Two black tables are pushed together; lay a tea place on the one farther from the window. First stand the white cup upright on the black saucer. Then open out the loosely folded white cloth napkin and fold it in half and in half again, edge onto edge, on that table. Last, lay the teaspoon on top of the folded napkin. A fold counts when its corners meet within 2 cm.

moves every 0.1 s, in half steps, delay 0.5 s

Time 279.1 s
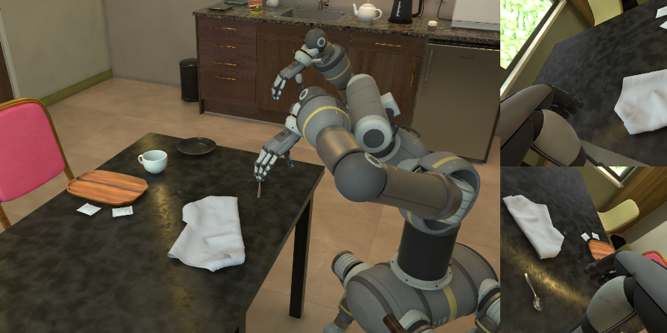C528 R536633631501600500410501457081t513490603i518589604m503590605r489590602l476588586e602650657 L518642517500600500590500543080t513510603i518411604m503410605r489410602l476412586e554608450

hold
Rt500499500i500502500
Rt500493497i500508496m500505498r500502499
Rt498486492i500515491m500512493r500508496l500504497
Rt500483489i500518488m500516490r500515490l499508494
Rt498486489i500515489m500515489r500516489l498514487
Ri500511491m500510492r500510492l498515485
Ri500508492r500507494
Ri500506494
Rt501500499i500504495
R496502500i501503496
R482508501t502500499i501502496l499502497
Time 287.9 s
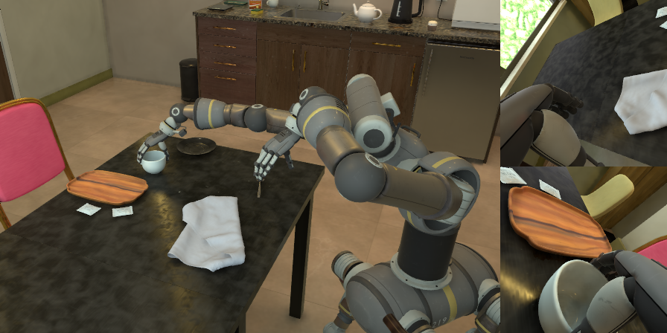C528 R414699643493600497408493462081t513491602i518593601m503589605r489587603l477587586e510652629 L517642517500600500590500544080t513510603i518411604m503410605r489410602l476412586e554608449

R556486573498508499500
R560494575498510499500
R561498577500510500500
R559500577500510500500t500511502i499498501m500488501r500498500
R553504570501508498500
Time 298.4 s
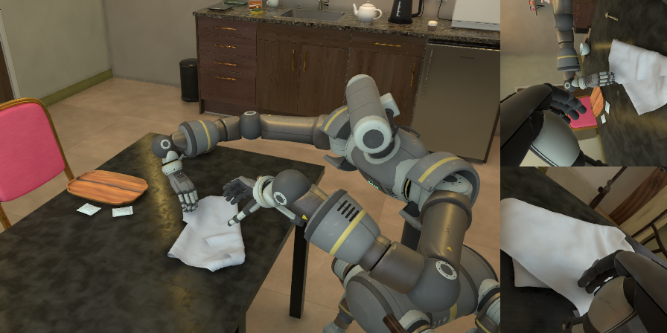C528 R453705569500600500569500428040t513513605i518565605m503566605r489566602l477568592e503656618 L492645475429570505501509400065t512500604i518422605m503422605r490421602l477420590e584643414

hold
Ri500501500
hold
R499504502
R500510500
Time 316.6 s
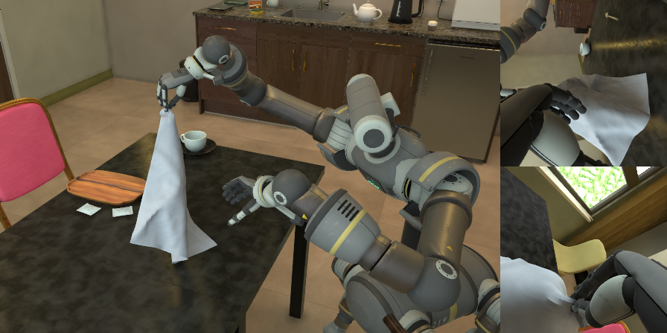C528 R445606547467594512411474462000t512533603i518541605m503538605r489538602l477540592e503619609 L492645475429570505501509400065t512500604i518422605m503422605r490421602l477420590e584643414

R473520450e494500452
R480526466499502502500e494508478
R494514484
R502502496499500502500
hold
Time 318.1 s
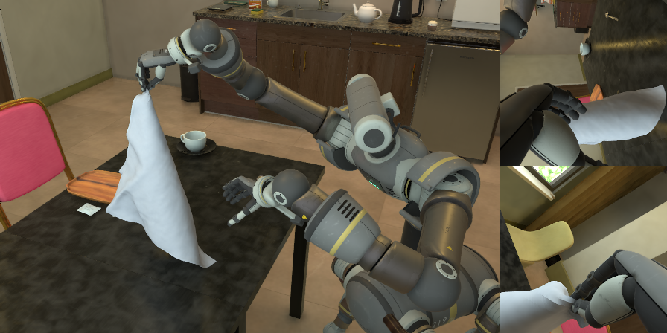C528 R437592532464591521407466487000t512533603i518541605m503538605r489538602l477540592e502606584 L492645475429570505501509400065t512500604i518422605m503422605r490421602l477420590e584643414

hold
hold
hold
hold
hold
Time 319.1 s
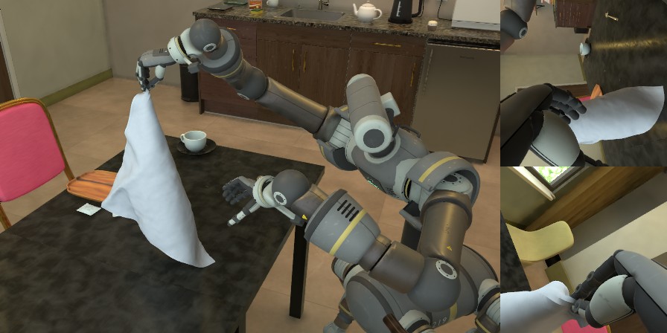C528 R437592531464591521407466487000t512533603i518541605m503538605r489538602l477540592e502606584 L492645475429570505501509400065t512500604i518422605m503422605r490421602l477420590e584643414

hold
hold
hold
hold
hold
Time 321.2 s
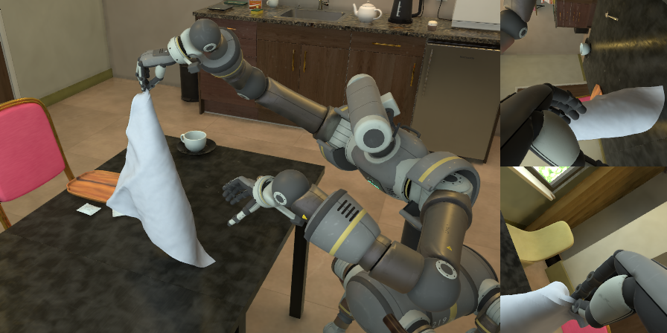C528 R437592532464591521407466487000t512533603i518541605m503538605r489538602l477540592e502606584 L492645475429570505501509400065t512500604i518422605m503422605r490421602l477420590e584643414

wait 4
R504486500500492500500
R510472502497482501500e501498509
R516458504495474502500e499502513
R518452503495468502500e497504507
R522454500494464500500e497504507
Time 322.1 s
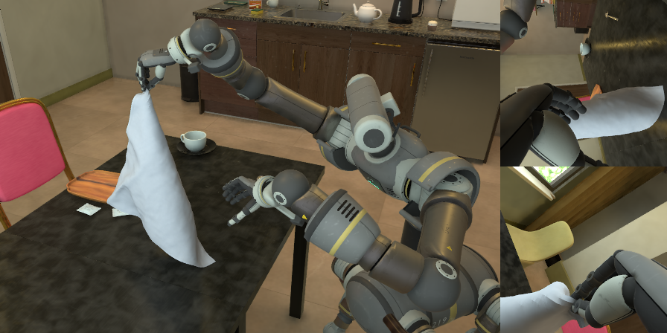C528 R437592532464591521407466487000t512533603i518541605m503538605r489538602l477540592e502606584 L492645475429570505501509400065t512500604i518422605m503422605r490421602l477420590e584643414

R523464503494464500500e497504512
R520474504494466500500
R520482504494466498500
R521488502495464496500
R521490502495464496500
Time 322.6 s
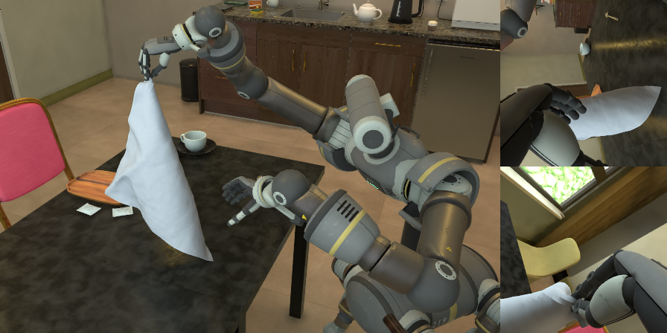C528 R441581531460591508413464465000t512533603i518541605m503538605r489538602l477540592e502607586 L492645475429570505501509400065t512500604i518422605m503422605r490421602l477420590e584643413

R521494502495464496500
R521496502493464495500
R519496501493464495500
R519498501495466496500
R519500501495466496500
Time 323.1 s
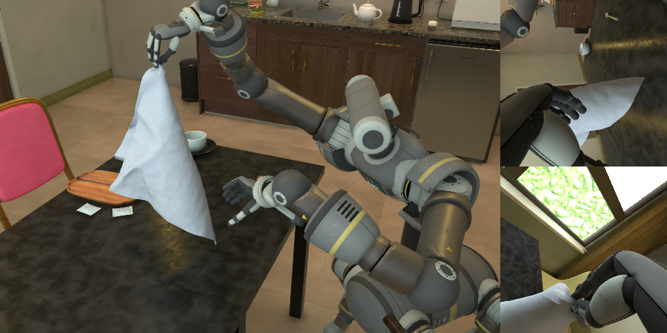C528 R446576532462592491427464442000t512534603i518541605m503538605r489538602l477540592e501608590 L492645475429570505501509400065t512500604i518422605m503422605r490421602l477420590e584643413

R518500503493464495500
R516500502493464495500
R517500501496464494500
R520502500496464494500
R519502501495466496500
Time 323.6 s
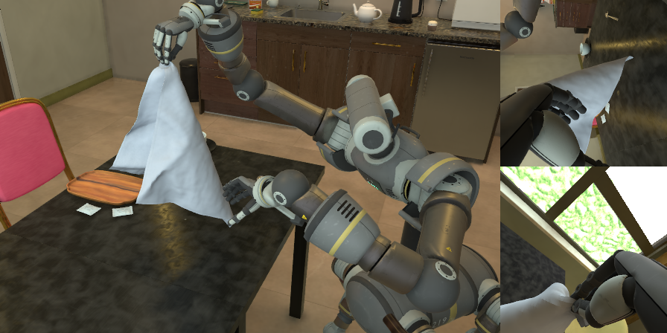C528 R452576531471592475448463423000t512534603i518540605m503538605r489538602l477540592e500611591 L492645475429570505501509400065t512500604i518422605m503422605r490421602l477420590e584643413

R516500502495466496500
R517500501496464494500e505488489
R520500500495464496500e504486491
R521500502493466495500e501490487
R518506499496466494500
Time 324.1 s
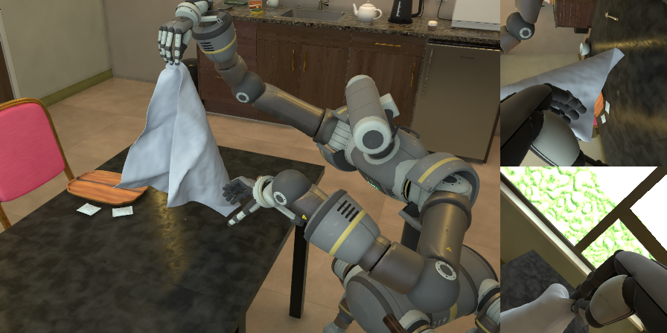C528 R458576531487592462475460412000t512534603i518540605m503538605r489538602l477540592e500612589 L492645475429570505501509400065t512500604i518422605m503422605r490421602l477420590e584643413

R516510498496464494500
R517512501495468496500
R516516502497472497500
R510522502499480497500
R504526500500488500500
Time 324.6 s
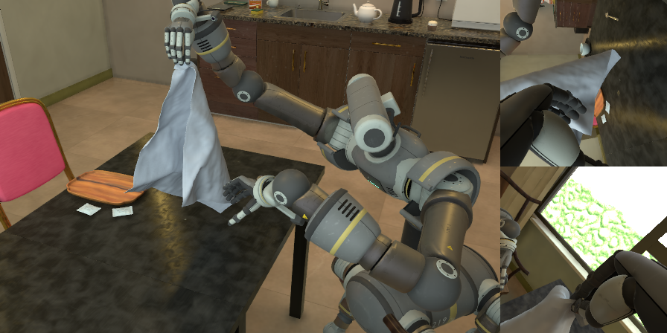C528 R464576532505590456504456410000t512534603i518540605m503538605r489538602l477540592e500610585 L492645475429570505501509400065t512500604i518422605m503422605r490421602l477420590e584643414

R502528501500492500500
R504528502500494500500
R504526502500494500500
R502526501500494500500
R502526501
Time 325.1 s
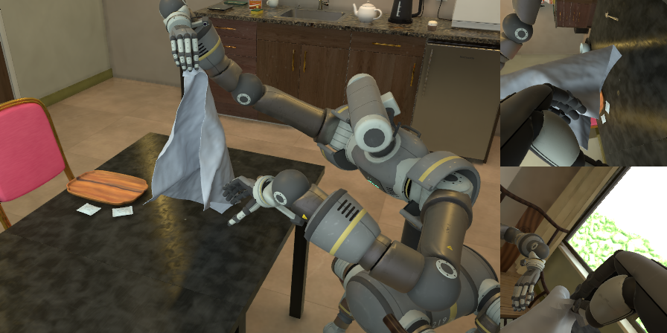C528 R468580532518588457525453415000t512534603i518540605m503538606r489538602l477540592e499613582 L492645475429570505501509400065t512500604i518422605m503422605r490421602l477420590e584643414

R502522501501496498500
R500512500
R501504498500498500500
hold
hold
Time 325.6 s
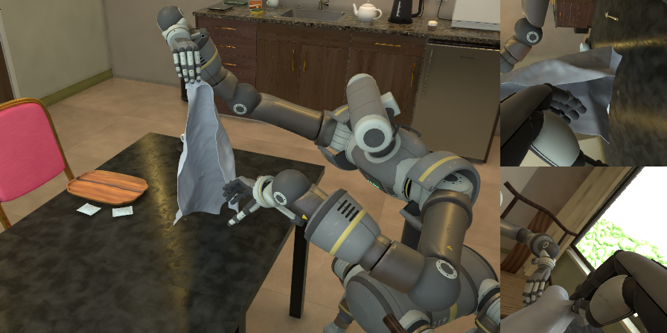C528 R469588532521588458530453417000t512534603i518540605m502538606r489538602l477540592e496621584 L492645475429570505501509400065t512500604i518422605m503422605r490421602l477420590e584643414

hold
hold
R498500499
hold
hold
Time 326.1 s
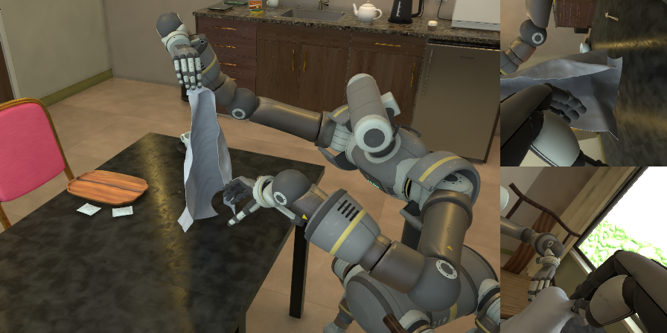C528 R469590532522588458531453417000t512534603i518540605m502538606r489538602l477540592e496623584 L492645475429570505501509400065t512500604i518422605m503422605r490421602l477420590e584643414

hold
hold
hold
hold
hold
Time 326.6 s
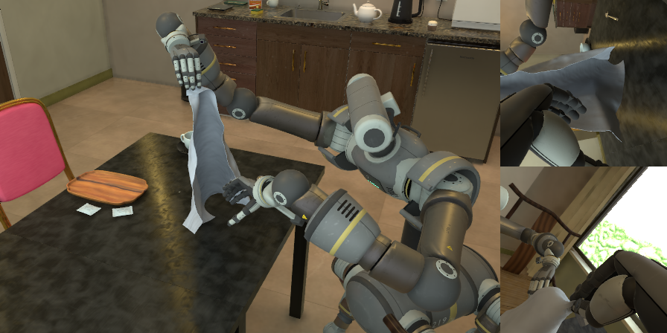C528 R469590532522588458531453417000t512534603i518540605m502538606r489538602l477540592e496622584 L492645475429570505501509400065t512500604i518422605m503422605r490421602l477420590e584643414

hold
hold
hold
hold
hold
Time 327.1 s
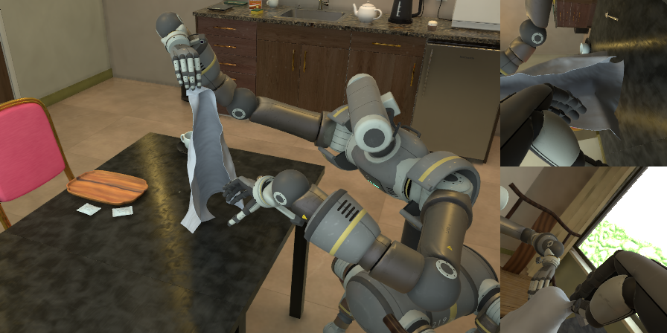C528 R469590532522588458531453417000t512534603i518540605m502538606r489538602l477540592e496622584 L492645475429570505501509400065t512500604i518422605m503422605r490421602l477420590e584643414

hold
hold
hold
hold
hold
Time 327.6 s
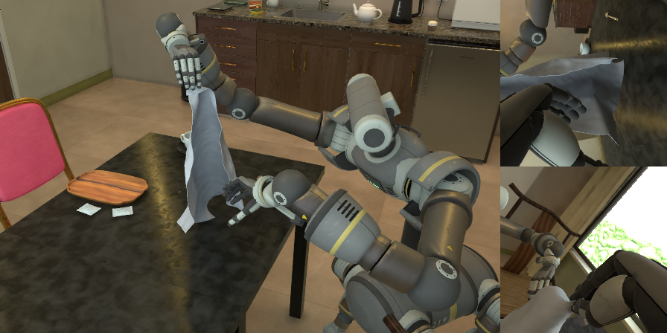C528 R469590532522588458531453417000t512534603i518540605m502538606r489538602l477540592e496622584 L492645475429570505501509400065t512500604i518422605m503422605r490421602l477420590e584643414

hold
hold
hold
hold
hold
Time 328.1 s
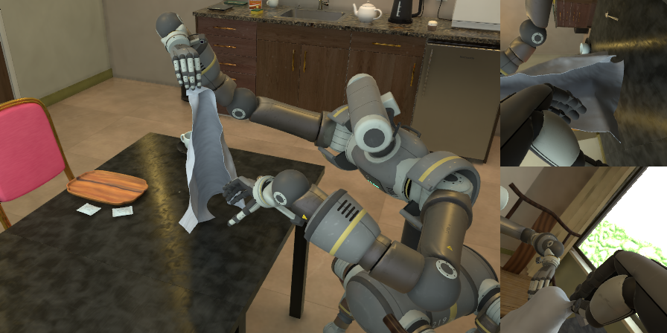C528 R469590532522588458531453417000t512534603i518540605m502538606r489538602l477540592e496622584 L492645475429570505501509400065t512500604i518422605m503422605r490421602l477420590e584643414

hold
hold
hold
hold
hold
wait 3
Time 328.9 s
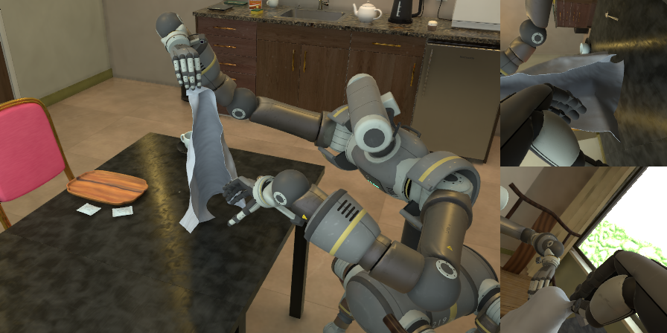C528 R469590532522588458531453417000t512534603i518540605m502538606r489538602l477540592e496622584 L492645475429570505501509400065t512500604i518422605m503422605r490421602l477420590e584643414

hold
L505504504500506500500t500499500i500502500m500501500r500501500l500499500
L511510511499514502500t500495500i500505500m500505500r500505500l500502501
L516518520499522502500i500503500m500501500l500505502
L520524526499528502500t501484500i500508501m500504500
L523526529497532503500t500498500i500501500m500502500l500501500
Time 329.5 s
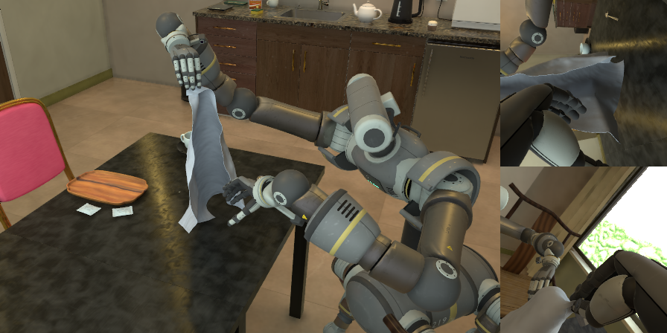C528 R469590532522588458531453417000t512534603i518540605m502538606r489538602l477540592e496622584 L492645475429570505501509400065t512500604i518422605m503422605r490421602l477420590e584643414

L524526530497534503500l500501500
L523524529498534504500
L521526528498532504500t500503500e489518506
L521526526498532504500e486514507
L523526529497534503500
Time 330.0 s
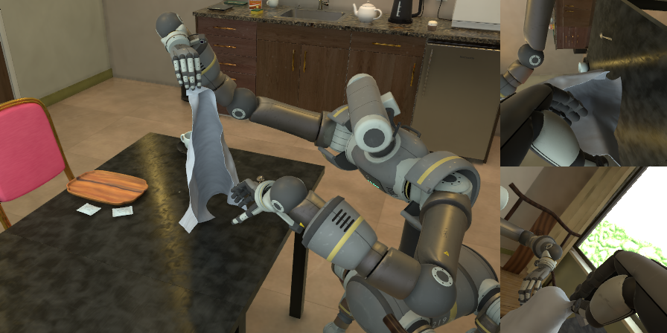C528 R468590532522588458531453417000t512534603i518540605m502538606r489538602l477540592e496622584 L498651482431569522476507403050t513490605i518428605m504426605r490426602l477425592e583648414

L523526529497534501500
L523526529497532501500
L522526531498532504500
L518528534498532504500
L507530540497528501500e469512522
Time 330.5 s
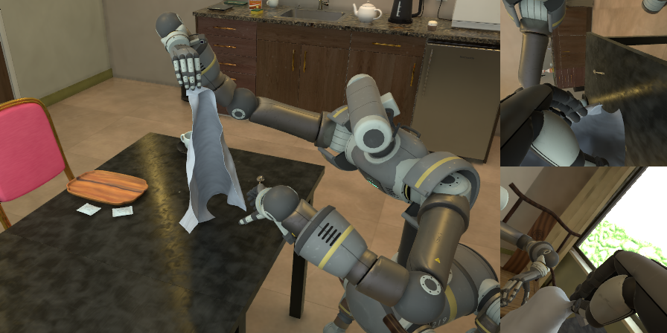C528 R468590532522588458531453417000t512534603i518540605m502538606r489538602l477540592e495623584 L503657490438567540449504414055t513494605i518427605m504426605r490426602l477428593e579654417

L495530543497520501500e466508525
L486524540499510502500e468508524
L482520532
L489510517500500500500
L495502507
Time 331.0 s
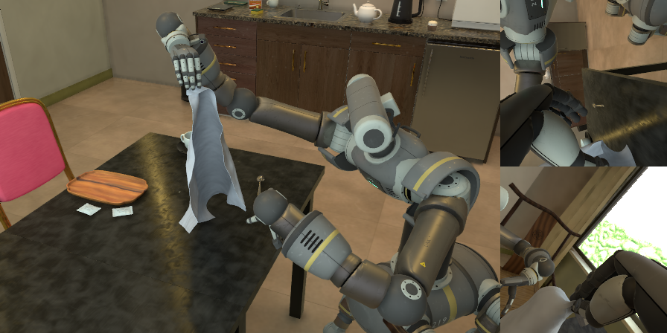C528 R468590532522588458531453417000t512534603i518540605m502538606r489538602l477540592e495623584 L509666501451567556425501434055t513495605i518427605m504426605r490426602l477428593e572659422

hold
hold
hold
hold
hold
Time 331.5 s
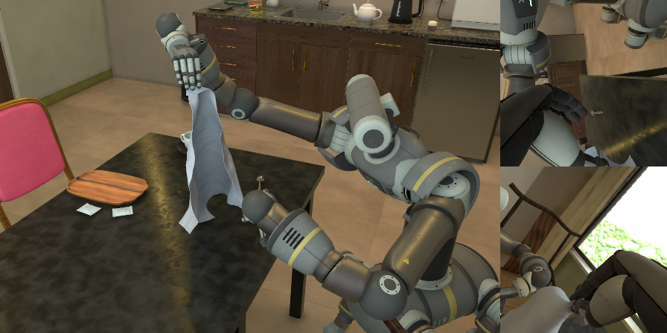C528 R469590532522588458531453417000t512534603i518540605m502538606r489538602l477540592e495623584 L506669507453567557423500436055t513495605i518427605m504426605r490426602l477428593e567661426

L490504513t500498500i500503500m500503500r500503500l499499499
L478506527t500493500i500504500m500502500r500506500l499502499
L474506537t500499500i500502500r500501500l499498499
L474504537t500498500i500503500m500503500r500502500l500500499
L475504535t500496500i500505500m500505500r500504500l500503499e471492527
L477504534i500504500m500505500l500504500
L481502531t500491499i500505500m500502500
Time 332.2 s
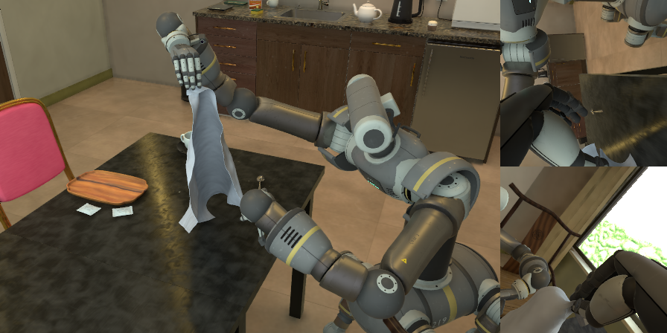C528 R469590532522588458531453417000t512534603i518540605m502538606r489538602l477540592e495623584 L503670509453567557423500436051t513492605i518429605m504428605r490429602l477429593e564661428

L483502525t501479496i500511499m500506499
L489500515t500498500i500502500m500501500
Lt500507501i500496500
hold
Lt500500501i500502500m500502500r500502500l500501500
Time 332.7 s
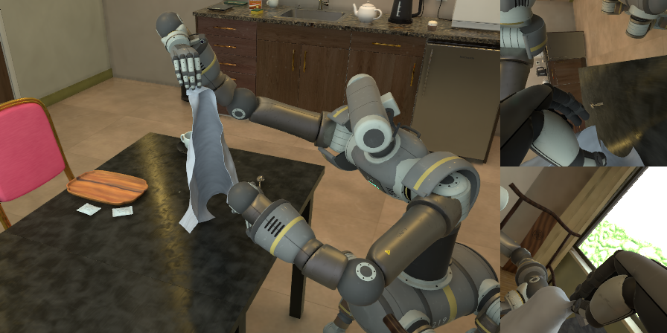C528 R469590532522588458531453417000t512534603i518540605m502538606r489538602l477540592e495622584 L496671520453567557423500436036t513484604i518436605m504433605r490434602l477432592e557661436

Lt500495500m500505500r500505500l500504500
Lm500505500r500505500l500504500
Lt500495500i500504500m500505500r500505500l500504500
Lt500496500i500504500m500505500r500505500l500505500
Lt500496500i500504500m500505500r500505500
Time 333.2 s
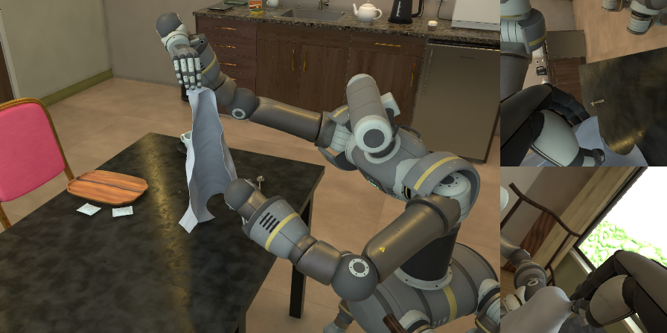C528 R469590532522588458531453417000t512534603i518540605m502538606r489538602l477540592e495622584 L496671521453567557423500436037t513485605i518436605m504435605r490434602l477432592e555661437

Lt500496500i500504500m500505500r500505500l500505500
Lt500496500i500504500m500505500r500505500l500505500
Lt500495500i500504500m500505500r500505500l500505500
Lt499495500i500504500m500505500r500505500l500505500
Lt499495500i500504500m500505500r500505500l500506500
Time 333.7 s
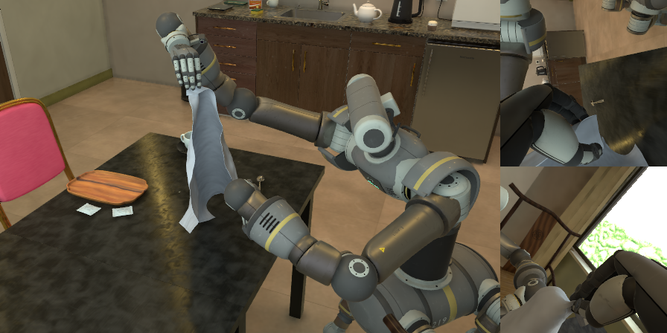C528 R468590532522588458531453417000t512534603i518540605m502538606r489538602l477540592e495622584 L496671521453567557423500436021t513477605i518443605m504443605r490442602l477439592e555661437

Lt500495500i500504500m500505500r500505500l500505500
Lt500495500i500504500m500505500r500505500l500506500
Lt500494500i500505500m500505500r500505500l500506500
Lt500494500i500505500m500505500r500505500l500506500
Lt500494499i500505500m500506499r500506500l500506500
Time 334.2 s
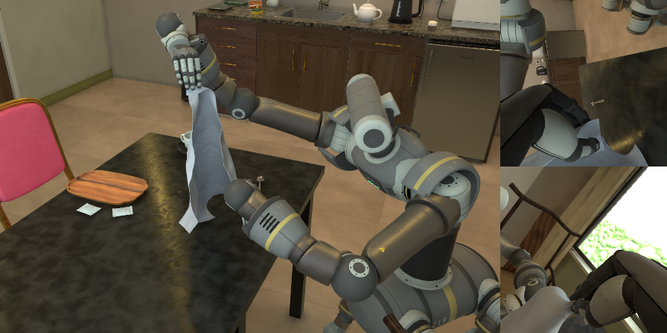C528 R469590532522588458531453417000t512534603i518540605m502538606r489538602l477540592e495622584 L496671521453567557423500436008t512470605i518449605m504451605r490450602l477447592e555661437

Lt500494499i500506499m500506499r500506500l500506500
Lt500495499i500507499
Lt500496499i500507498
Lt501486496i499505498m500504498
Lt502473490i498511496m501507496
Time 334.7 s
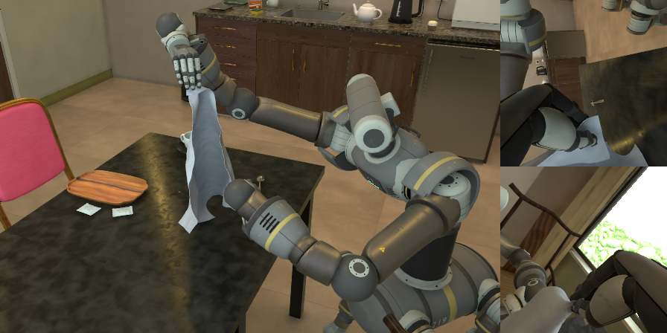C528 R469590532522588458531453417000t512534603i518540605m502538606r489538602l477540592e495622584 L496671521453567557423500436000t513466606i518454606m503457606r490458603l477456592e555661437

Lt504462481i498516492m501510494
Lt505460479i498519491m501511494
hold
Li498521490
hold
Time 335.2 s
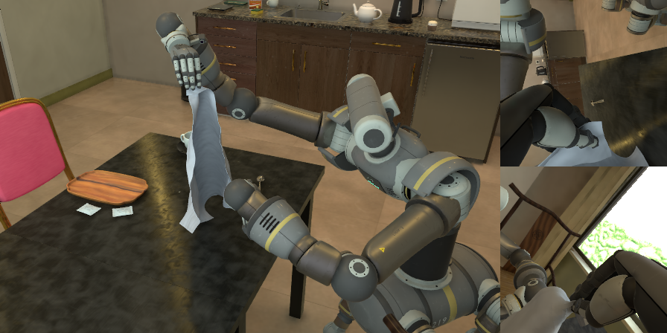C528 R469590532522588458531453417000t512534603i518540605m502538606r489538602l477540592e495622584 L496671521453567557423500436000t512467606i517457606m503460606r490462603l477460592e555661437

hold
hold
hold
hold
hold
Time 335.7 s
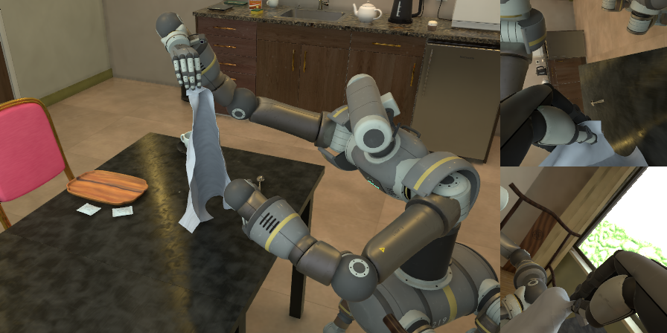C528 R469590532522588458531453417000t512534603i518540605m502538606r489538602l477540592e495623584 L496671521453567557423500436000t513464605i518455606m503460606r490462602l477461592e555661437

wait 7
R486506496498504506500 L505494489495494496500
R471512492497510512500 L510486476489488489500
R458516487498514516500 L514478462485484485500
R448520485498516521500e500500506 L517472455482480482500e519452471
R444522483497518523500 L518468451482478482500e521446472
R442522484495520522500 L516462452480476481500
R442524482495518522500 L513454453480476481500
R442526482497518523500 L510448454481478479500
R443524481497520523500 L508440456481478479500m501511493
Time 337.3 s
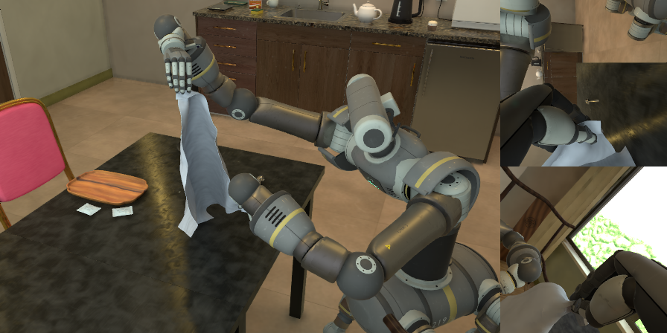C528 R459594529507589455528455415000t512534603i518540605m502539606r489538602l477540592e495623584 L498667513454577544431500427000t513463605i518455606m503460606r490462602l477461592e558653432

R442522482494520524500 L504432458480476481500e506430502
R444522483494518524500 L499426461480476481500e502426512
R442524482497518523500 L492424462480478481500e495432522
R442524482497518523500 L484424465480478481500t505464480e488434534
R442526482495518522500 L477424467480476481500e481434544
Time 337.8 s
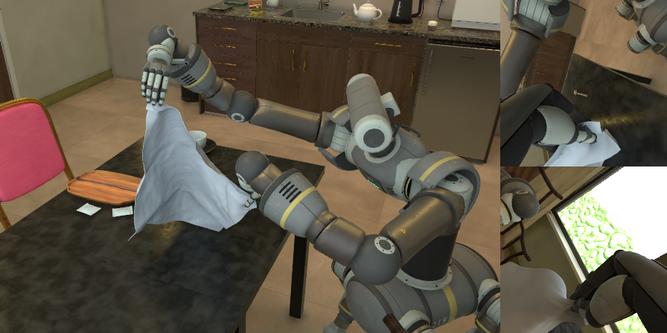C528 R442601524480586453522457412000t512534603i518541605m502539606r489538602l477540592e495626585 L502654499463591519449497414000t513463605i518455606m503460607r490462602l477461592e562638429

R442524482495520522500 L469424472480478481500e475436559
R443526481497520523500 L461426475480478481500e468438577
R450520484496516520500 L462432477481480483500e471440585
R455518488497514518500 L466438482485482485500
R463514489498512514500 L473454487488486486500e476456594
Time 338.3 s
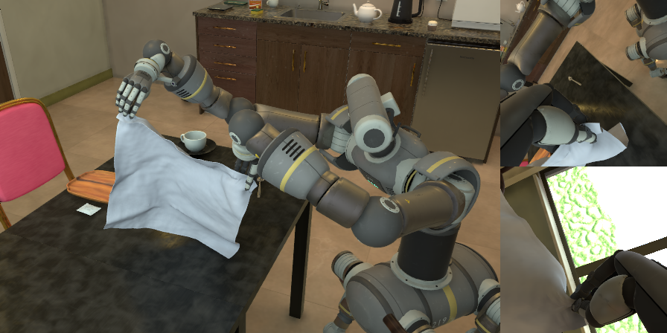C528 R426607520454577456516458411000t512534603i518541605m502539606r489538602l477540592e494631583 L500633488480598494468487406000t513462605i518454607m503459607r490462602l477461592e560619436

R473512491499508508500i497481490 L480474491490490492500e490458576
R485508494500506506500e499502497 L489480491493494497500e500462561
R493502497t504525486e502504501 L496486494e502478538
R497500501499502502500
L497502497500498500500
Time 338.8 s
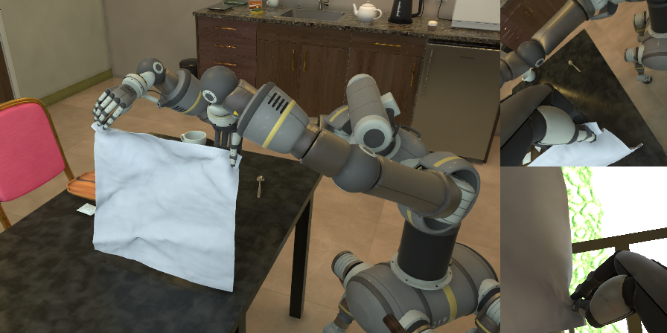C528 R411612515435566462510458410000t512535603i518541605m502539606r489538602l477540592e493636580 L490615482500597476482476405000t514462605i518453607m503460607r490462603l477461592e552604460

hold
L502498501
hold
hold
hold
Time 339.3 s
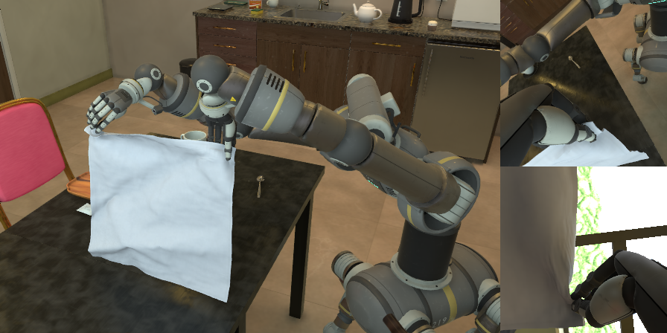C528 R409613515432564464509458410000t512535603i518541605m502539606r489538602l477540592e493637580 L489613480501597474484474405000t514462605i518453607m503460607r490462603l477460592e551599469

hold
R502498501
hold
hold
hold
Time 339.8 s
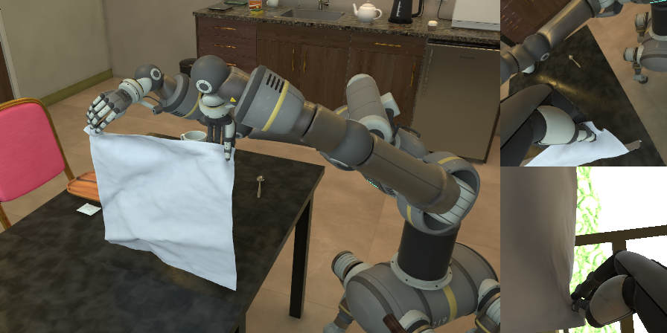C528 R409613515432564464509458410000t512535603i518541605m502539606r489538602l477540592e493636580 L489613480501597474484474405000t514461605i519453607m503460607r490462603l477460592e551599468

R500498500
hold
hold
hold
hold
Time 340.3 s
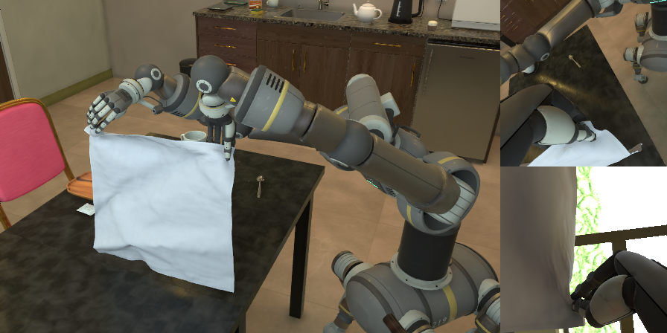C528 R409613515432564464509458410000t512535603i518541605m502539606r489538602l477540592e493636580 L489613480501597474484474405000t514461605i519453607m503460606r490462603l477460592e551599468

hold
hold
hold
hold
hold
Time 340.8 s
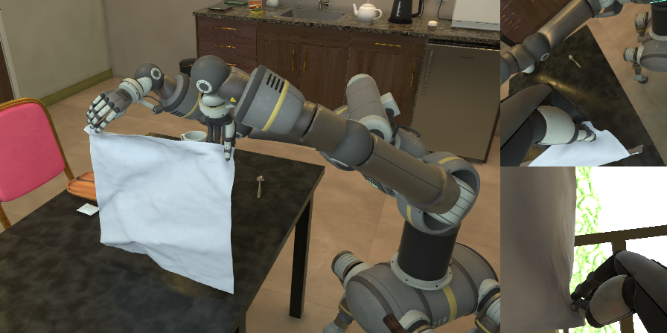C528 R409613515432564464509458410000t512535603i518541605m502539606r489538602l477540592e493636580 L490613481501597474484474405000t513461605i519453607m503460606r490462603l477460592e551599468

hold
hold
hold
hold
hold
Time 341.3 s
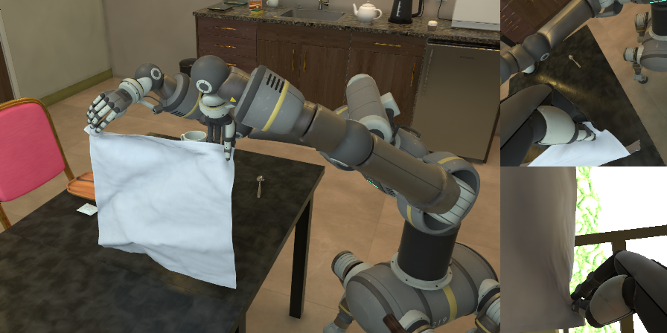C528 R409613515432564464509458410000t512535603i518541605m502539606r489538602l477540592e493636580 L490613480501597474484474405000t513460605i519453607m503460606r490462603l477460592e551599468

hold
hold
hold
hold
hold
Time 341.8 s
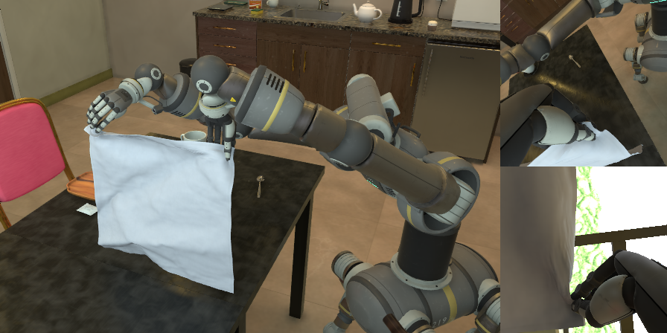C528 R409613515432564464509458410000t512535603i518541605m502539606r489538602l477540592e493636580 L490613481501597474484474405000t513460605i519453607m503460606r490462603l477460592e551599468

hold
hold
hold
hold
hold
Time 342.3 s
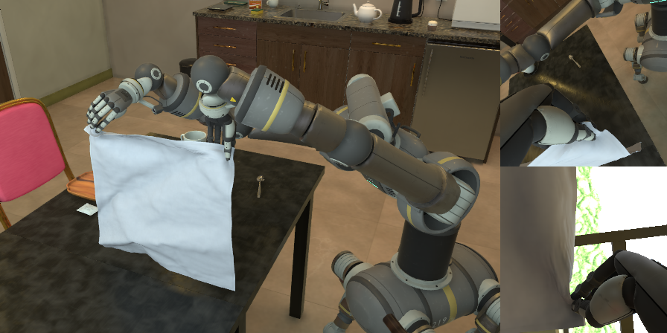C528 R409613515432564464509458410000t512535603i518541605m502539606r489538602l477540592e493636580 L490613481501597474484474405000t513460605i519453607m503460606r490462603l477460592e551599468

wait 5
R505518515500498500500 L506518516500502500500
R512536533 L512536533499504497500e516506452
R515552547500498500500 L518548544499506497500e510520446
R518558555500496500500 L521556554501506498500
R519564558 L523560555502506496500e497536462
